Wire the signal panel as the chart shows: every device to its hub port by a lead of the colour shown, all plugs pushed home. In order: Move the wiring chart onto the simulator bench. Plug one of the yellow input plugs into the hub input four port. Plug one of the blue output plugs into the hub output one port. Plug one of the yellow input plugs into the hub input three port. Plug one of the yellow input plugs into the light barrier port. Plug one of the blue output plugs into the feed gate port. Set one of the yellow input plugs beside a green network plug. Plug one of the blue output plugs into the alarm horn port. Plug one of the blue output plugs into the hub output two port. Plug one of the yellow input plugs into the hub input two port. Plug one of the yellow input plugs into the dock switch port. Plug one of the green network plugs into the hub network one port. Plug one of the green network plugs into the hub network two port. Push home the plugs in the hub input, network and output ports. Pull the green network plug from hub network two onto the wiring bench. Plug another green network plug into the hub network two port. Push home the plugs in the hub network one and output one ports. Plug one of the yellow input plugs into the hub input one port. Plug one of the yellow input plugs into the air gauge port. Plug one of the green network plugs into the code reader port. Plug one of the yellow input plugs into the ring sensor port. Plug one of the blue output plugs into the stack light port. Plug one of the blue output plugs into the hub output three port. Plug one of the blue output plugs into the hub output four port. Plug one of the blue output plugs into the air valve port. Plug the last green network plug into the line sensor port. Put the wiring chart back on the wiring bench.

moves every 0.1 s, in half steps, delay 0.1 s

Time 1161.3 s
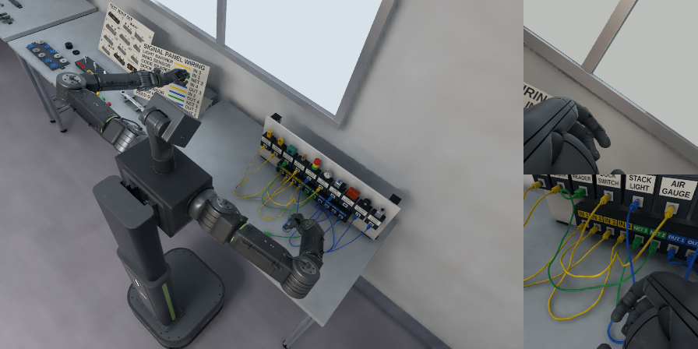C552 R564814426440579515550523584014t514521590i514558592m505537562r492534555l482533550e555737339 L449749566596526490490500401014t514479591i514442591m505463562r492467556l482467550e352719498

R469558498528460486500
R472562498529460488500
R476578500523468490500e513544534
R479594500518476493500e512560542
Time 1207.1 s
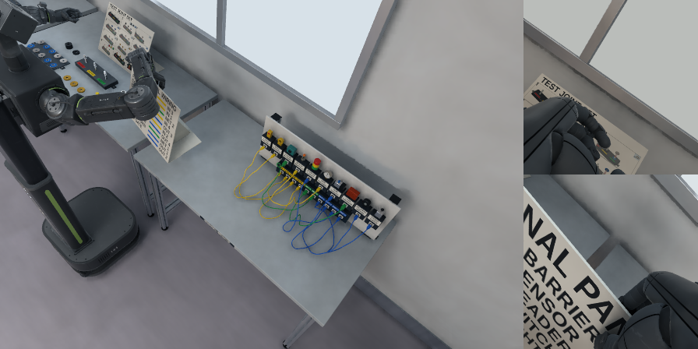C552 R412762556484597481563525573000t513534603i518544605m503542605r489540602l478541591e421708475 L305750663596526491491500400014t514479591i514442591m505463562r492467556l482467550e207719596

B492430500
Rt501536476 B492428500
B492426500
B492424501
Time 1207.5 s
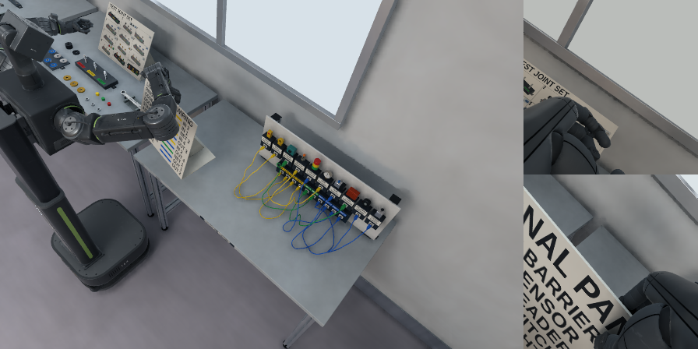C552 R432762535484597481563524573000t513534603i518544605m503542605r489540602l478541591e441708454 L325749641596526491491500400014t514479591i514442591m505463562r492467556l482467550e226718575

B492423501
B492423501
B492422500
B492422500
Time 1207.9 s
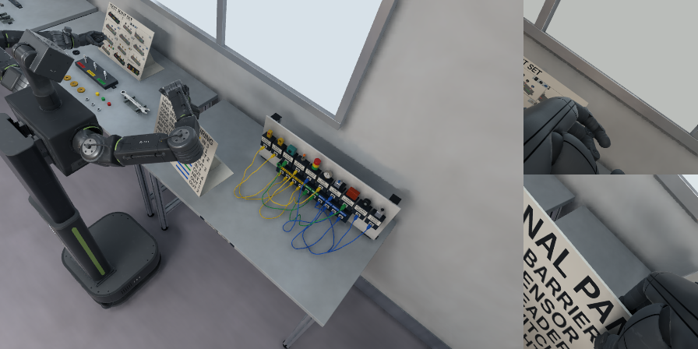C552 R454762512484597481563525574000t513534603i518544605m503542605r489540602l478541591e463708432 L347749618596526491491500400014t514479591i514442591m505463562r492467556l482467550e248718552

B491422501
B491422501
B492423501
B492424500
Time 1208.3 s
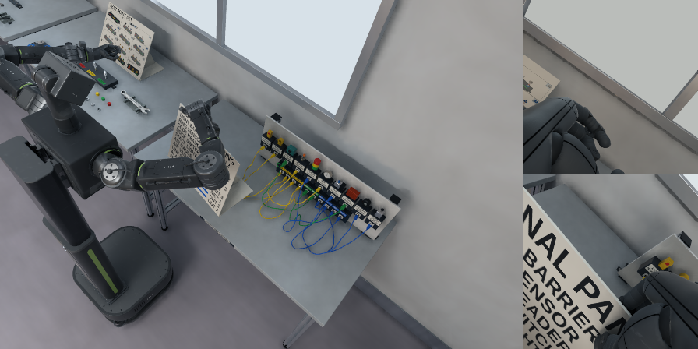C552 R476762488484597481563525574000t513534603i518544605m503542605r489540602l478541591e485708408 L369749595596526492491500400014t514479591i514442591m505463562r492467556l482467550e270718528

B492425500
B492426501
B493428501
B492430501
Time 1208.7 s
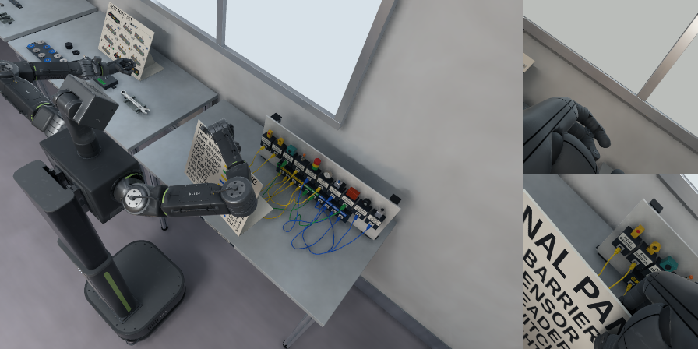C552 R498762466484597481563525574000t513534603i518544605m503542605r489540602l478541591e507708386 L390749572596526492492500400014t514479591i514442591m505463562r492467556l482467550e292719506

B492433500
B493436500
B494439500
B494441501
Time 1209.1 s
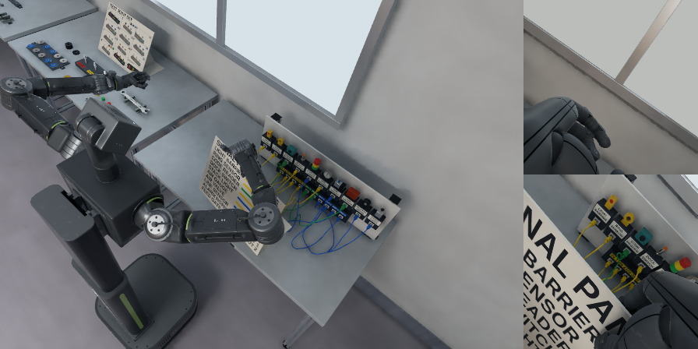C552 R517762446484597481563524574000t513534603i518544605m503542605r489540602l478541591e527708366 L409749552596526492492500400014t514479591i514442591m505463562r492467556l482467550e311718485

B494444501
B494448501
B495453500
Rt500536476i497473483m501494497 B495457500
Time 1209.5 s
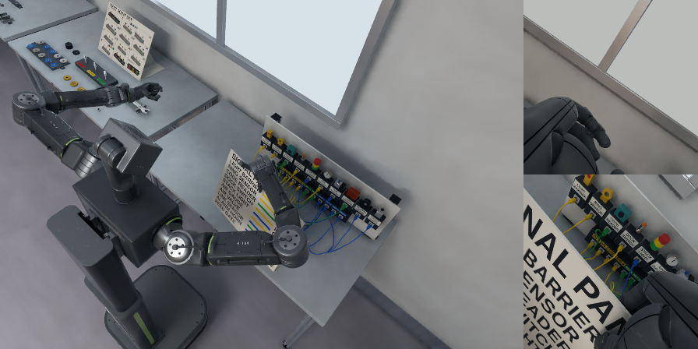C552 R533762430484597481563525574000t513534603i518544605m503542605r489540602l478541591e543708349 L425749536596526492492500400014t514479591i514442591m505463562r492467556l482467550e327719468

B496460500
B496464500
B497469500
B497474500
